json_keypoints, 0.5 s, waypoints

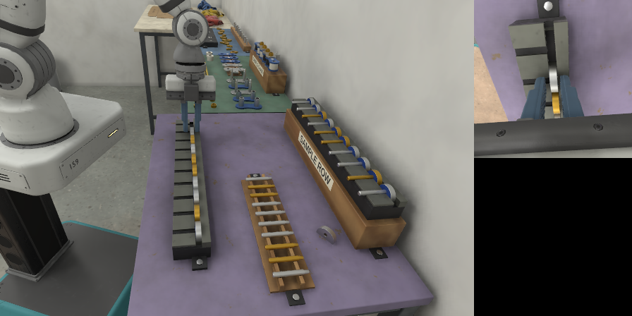R 408 103 52, 3 -11 -99, 92 40 -1, 17. Camera 653 -493 404, -17 81 -57, 97 25 7
{"arm": {"points": [404.5, 116.5, 170.9, 391.5, 95.8, 52.0, 425.4, 110.5, 51.4]}}

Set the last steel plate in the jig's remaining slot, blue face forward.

{"arm": {"points": [448.6, 87.6, 190.5, 434.4, 66.2, 71.2, 475.0, 83.3, 71.5]}}
